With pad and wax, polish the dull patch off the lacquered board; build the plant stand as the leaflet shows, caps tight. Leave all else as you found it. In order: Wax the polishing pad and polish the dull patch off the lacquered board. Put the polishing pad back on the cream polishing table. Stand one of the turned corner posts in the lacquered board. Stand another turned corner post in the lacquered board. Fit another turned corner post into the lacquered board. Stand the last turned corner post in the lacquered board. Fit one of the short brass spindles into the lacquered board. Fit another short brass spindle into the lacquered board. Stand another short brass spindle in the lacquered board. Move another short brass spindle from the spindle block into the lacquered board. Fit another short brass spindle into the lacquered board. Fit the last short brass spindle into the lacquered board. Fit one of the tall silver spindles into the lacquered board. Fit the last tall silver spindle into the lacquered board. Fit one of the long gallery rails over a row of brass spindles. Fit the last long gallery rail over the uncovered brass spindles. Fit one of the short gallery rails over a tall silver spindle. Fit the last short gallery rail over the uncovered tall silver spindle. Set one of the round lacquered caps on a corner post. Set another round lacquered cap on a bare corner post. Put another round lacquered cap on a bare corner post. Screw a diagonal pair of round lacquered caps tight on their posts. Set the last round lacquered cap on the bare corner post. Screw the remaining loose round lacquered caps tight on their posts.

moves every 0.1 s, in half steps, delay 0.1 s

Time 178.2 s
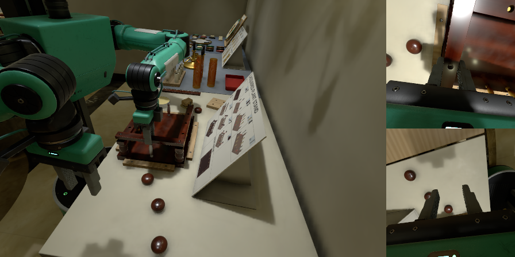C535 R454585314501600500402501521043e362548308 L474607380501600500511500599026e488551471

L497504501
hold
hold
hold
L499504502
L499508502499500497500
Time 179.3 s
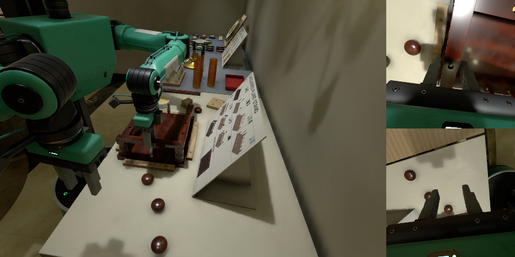C535 R454585314501600500402501521043e362548308 L474610380502600500511500599040e488553471

hold
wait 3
L499494504
L498470506e498478499
R500500506500500500505 L500448513
R510510527 L505446542
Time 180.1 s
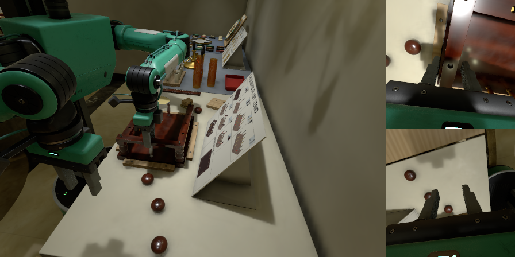C535 R454585314501600500402501521043e362548308 L474608380502600500511500599040e489551471

R521522550500500500506 L509460573
R530538566 L514478594
R533550575500500500505 L513490602500502500503e537494587
R534558578 L511498601e534494592
R534560578 L511500601
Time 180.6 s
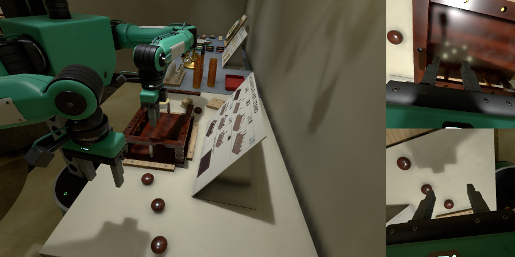C535 R460593327500600500402500521058e369550309 L476599399502600499511500599040e497546489

R533562575 L511504601
R533562575 L513508604
R531562570e559516514 L513510602501500503500
R528558565 L511512601
R524552553 L511512601502500501503e504508599
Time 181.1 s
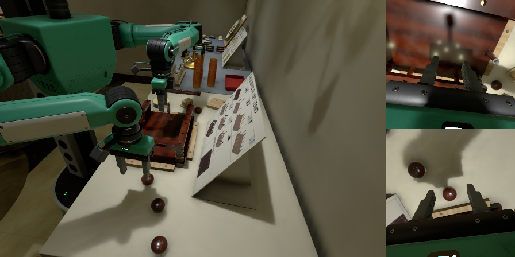C535 R470611347500600500402500521058e383554311 L479601426502600499511500599043e503547515

R517544542 L511512601e497504599
R509524522 L512512599500500500500
R501506509 L512514599
L510516599
L510518599
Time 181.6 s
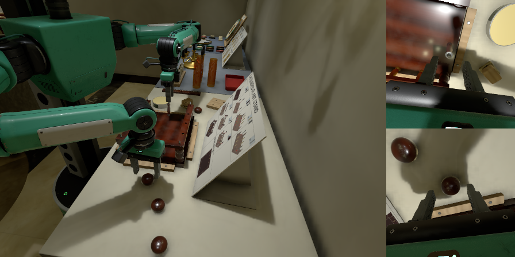C535 R474621355500600500402500521058e390558314 L483605453501600499511501599046e502550543

L512518599e466510603
L512520599e459510604
L512520599e452510602
L512520599501502503500
L513522598
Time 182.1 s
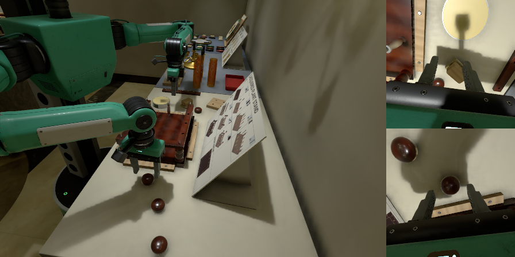C535 R474621355501600500402501521058e390558314 L486610480501600499512501599046e491553572

L511522597
L511524597
L511526595
L512528589
L510530582
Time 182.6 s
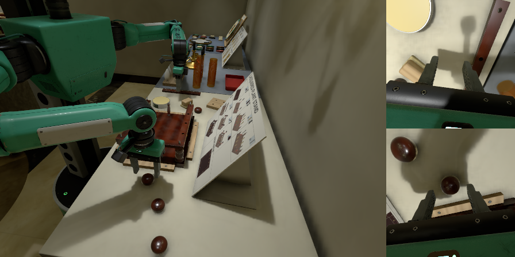C535 R474621356501600500402501521058e390558314 L489617507500600499512501599046e472557597

L507532566
L504530548
L502518526
L499506508
hold
